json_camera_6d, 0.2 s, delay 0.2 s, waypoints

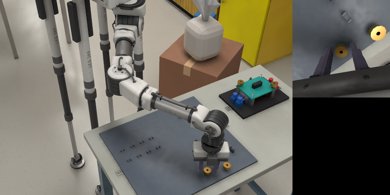R 208 246 1251, 0 75 66, 100 1 -1, 38. Base. Camera 1038, 0 -75 -66
{"arm": {"position": [0.208, 0.246, 1.251], "rotation": [0.014, -0.657, 0.754, 1.000, 0.007, -0.013], "gripper": 0.038}, "base": [0.000, 0.000, 0.000]}

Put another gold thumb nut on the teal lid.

{"arm": {"position": [0.208, 0.246, 1.251], "rotation": [0.006, -0.663, 0.748, 1.000, 0.001, -0.007], "gripper": 0.000}, "base": [0.000, 0.000, 0.001]}
